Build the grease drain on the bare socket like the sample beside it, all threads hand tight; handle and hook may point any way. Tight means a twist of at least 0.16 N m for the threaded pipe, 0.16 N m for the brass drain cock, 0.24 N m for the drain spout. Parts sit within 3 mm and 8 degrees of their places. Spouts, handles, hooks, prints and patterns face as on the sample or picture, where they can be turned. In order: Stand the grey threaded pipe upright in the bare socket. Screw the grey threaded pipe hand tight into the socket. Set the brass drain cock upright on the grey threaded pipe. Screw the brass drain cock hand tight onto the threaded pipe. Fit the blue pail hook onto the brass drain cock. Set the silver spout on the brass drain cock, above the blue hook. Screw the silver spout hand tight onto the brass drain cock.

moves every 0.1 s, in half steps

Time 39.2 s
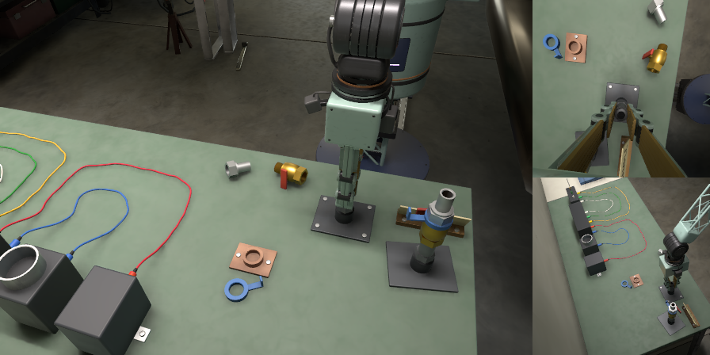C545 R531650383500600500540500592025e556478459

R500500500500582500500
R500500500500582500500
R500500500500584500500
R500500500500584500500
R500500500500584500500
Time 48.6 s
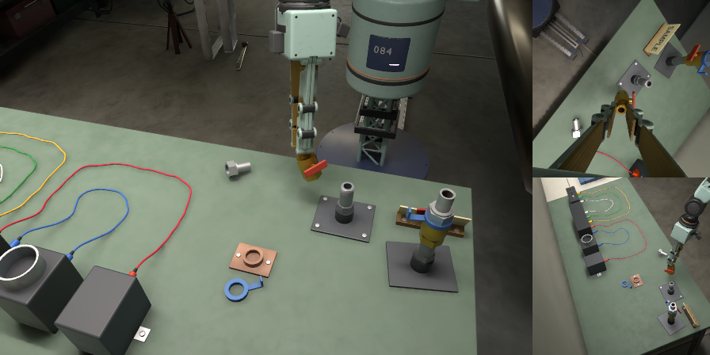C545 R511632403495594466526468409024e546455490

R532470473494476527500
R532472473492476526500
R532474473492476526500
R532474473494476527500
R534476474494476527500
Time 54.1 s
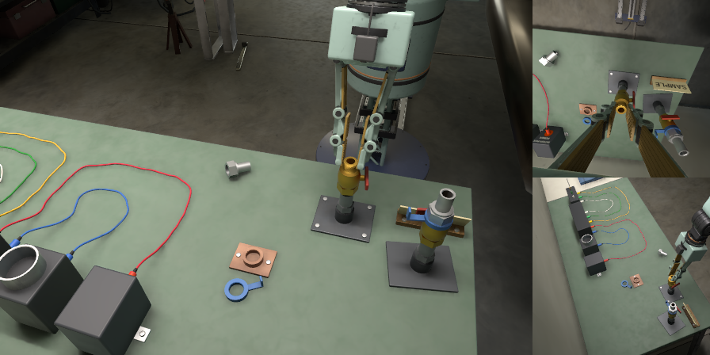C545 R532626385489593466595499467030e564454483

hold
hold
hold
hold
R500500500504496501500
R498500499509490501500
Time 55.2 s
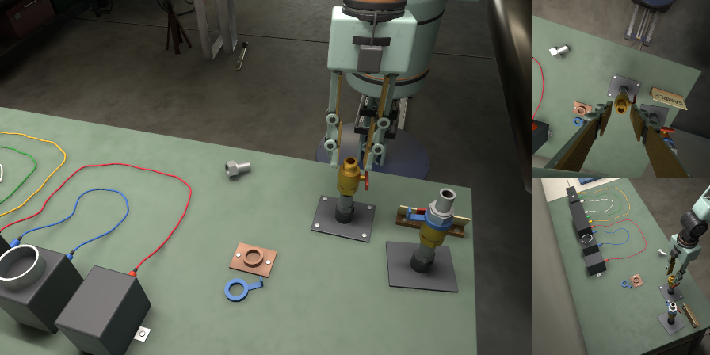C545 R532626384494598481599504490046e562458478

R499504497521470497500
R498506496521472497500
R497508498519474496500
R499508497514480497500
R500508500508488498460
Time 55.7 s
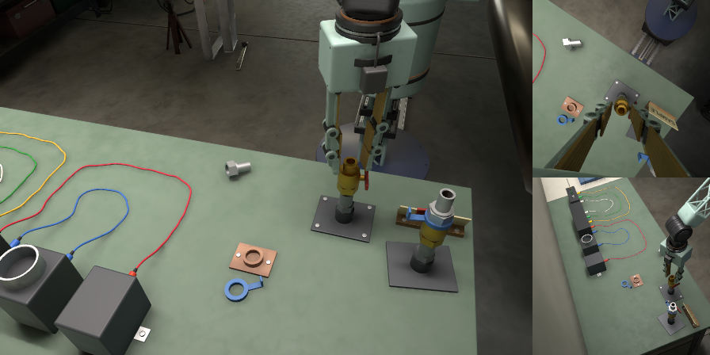C545 R531628383500600498599501515046e560466470

R500504500503498499460
R500502500502504501460
R500500500500512500461
R501500498500522500500
R498500499500548500500
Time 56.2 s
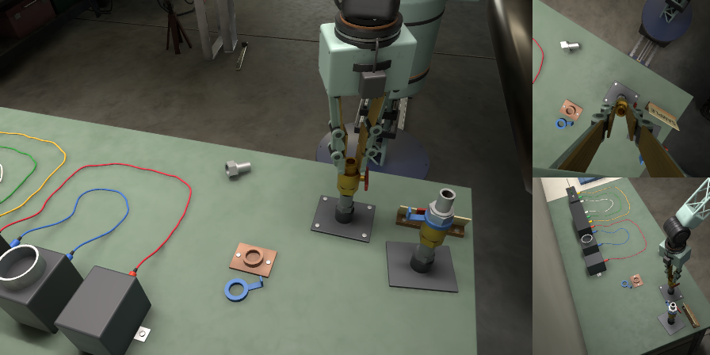C545 R531628384500600500600500508025e559467469

R500500500500572500500
R500500500500584500500
R500500500500586500500
R500500500500584500500
R498500499500584500500
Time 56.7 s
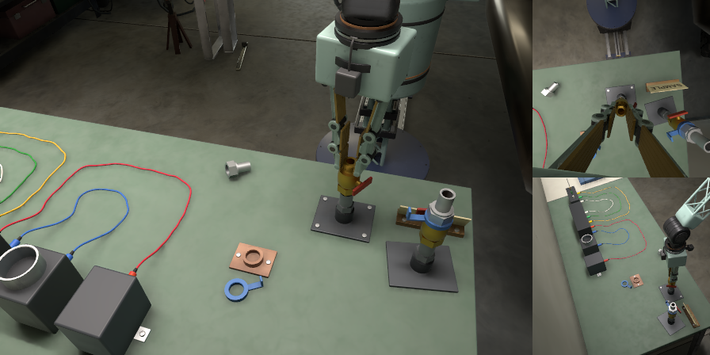C545 R531628384500600500580500440024e559467469

R498500499500584500500
R500500500500584500500
R500500500499584502500
R500500500500584500500
R498500499500584500500
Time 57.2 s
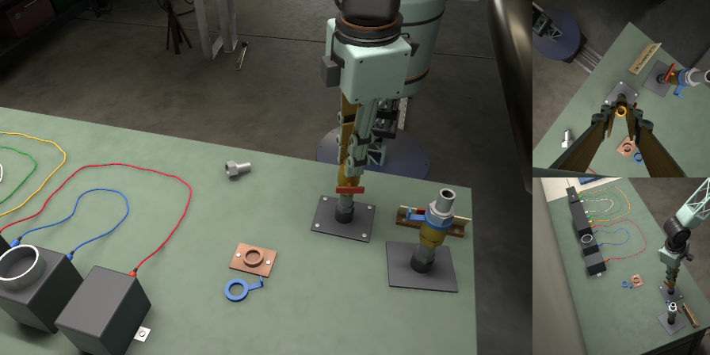C545 R531628383500600500515500401024e559467469

R498500499500586500500
R500500500500586500500
R500500500500584500500
R500500500500584500500
R500500500500584500500
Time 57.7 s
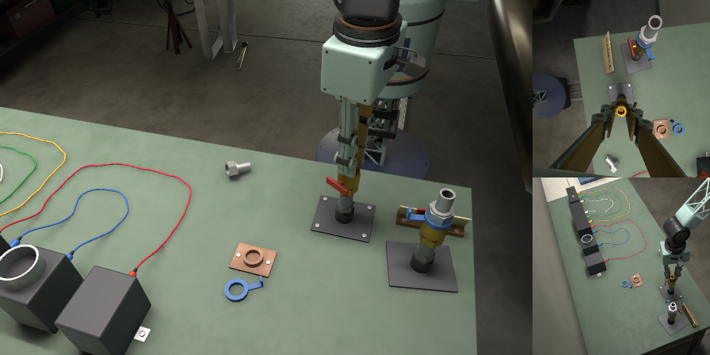C545 R531628383500600500440500420025e559467469

R500500500500584500500
R500500500500584500500
R500500500500584500500
R500500500500584500500
R500500500500584500500
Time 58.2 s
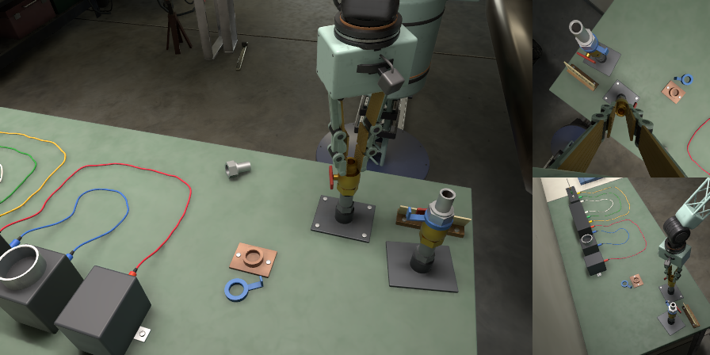C545 R531628383500600500401500485025e559467469

R500500500500566500510
R500500500500534500500
hold
hold
hold
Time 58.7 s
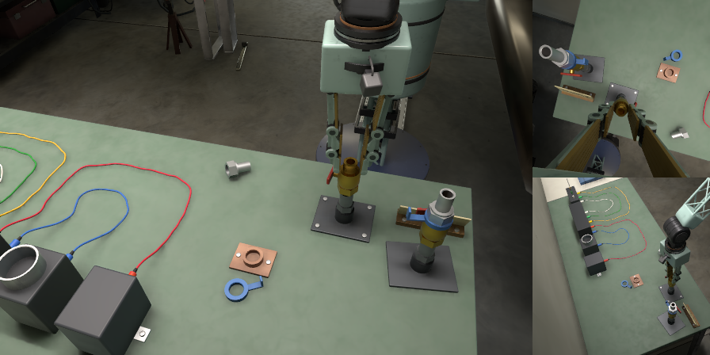C545 R531628383500600500401500515035e559467469

hold
R500500500500466500500
R500500500500432500500
R500500500500418500500
R500500500500418500500
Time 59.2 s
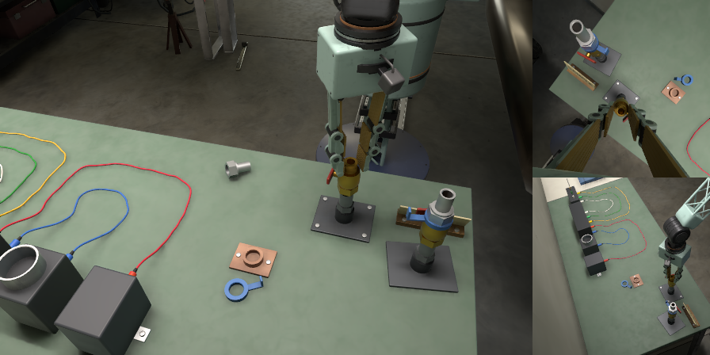C545 R531628383500600500405500469035e559467469

R500500500500418500500
R500500500500418500500
R500500500500418500500
R500500500500418500500
R500500500500418500500
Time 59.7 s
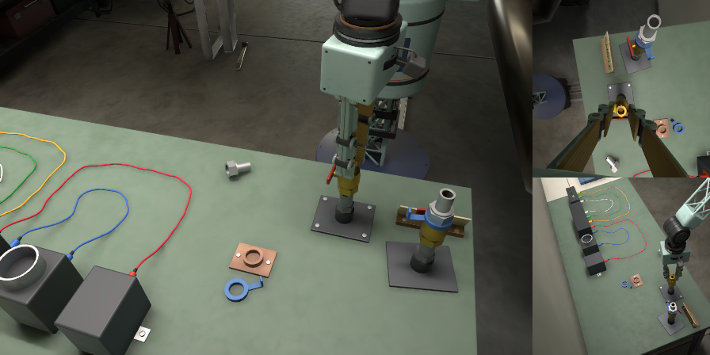C545 R531628383500600500453500412035e559467469

R500500500500420500500
R500500500500420500500
R500500500500418500500
R500500500500418500500
R500500500500418500500
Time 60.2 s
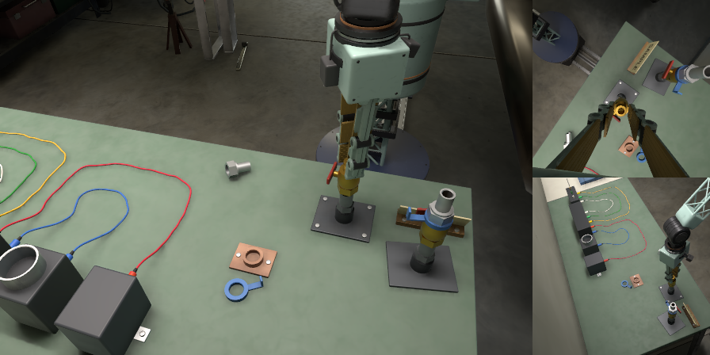C545 R531628383500600500525500403035e559467469

R500500500500416500500
R500500500500416500500
R500500500500418500500
R500500500500418500500
R500500500500418500500
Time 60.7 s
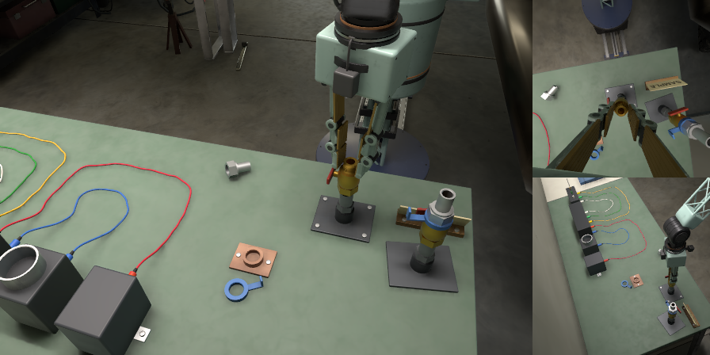C545 R531628383500600500586500448035e559467469

R500500500500418500500
R500500500500420500500
R500500500500420500500
R500500500500418500500
R500500500500418500500
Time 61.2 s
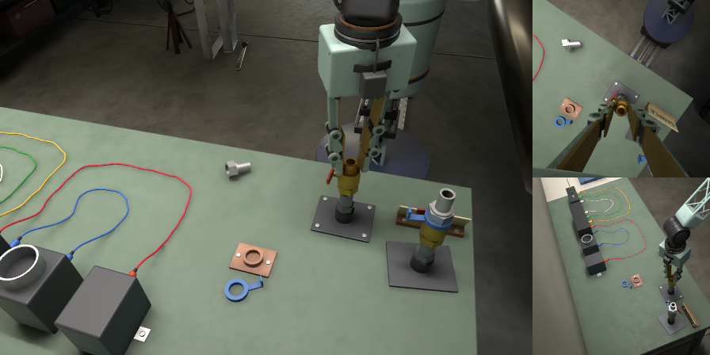C545 R531628383500600500598500521035e559467469

R500500500500418500500
R500500500500418500500
R500500500500418500500
R500500500500418500500
R500500500500420500500
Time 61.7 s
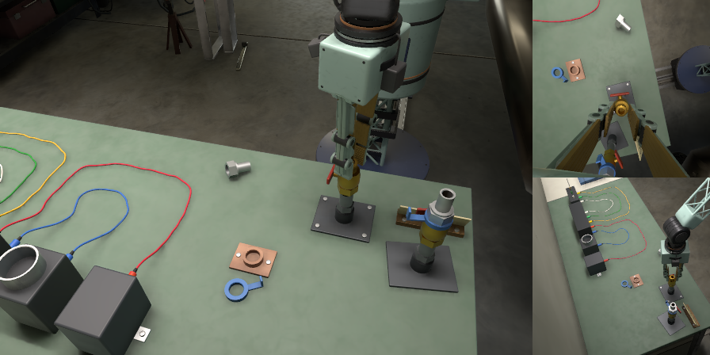C545 R531628383500600500557500582035e559467469

R500500500500420500500
R500500500500418500500
R500500500500418500500
R500500500500420500500
R500500500500418500500
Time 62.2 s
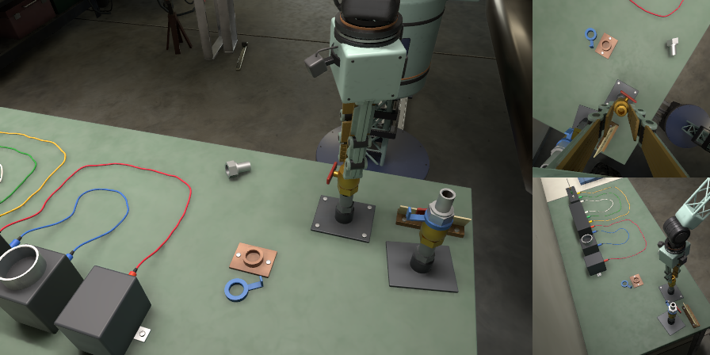C545 R531628383500600500486500599035e559467469

R500500500500424500465
R500500500500448500500
R500500500500478500500
R500500500500500500500
R500500500498518499500
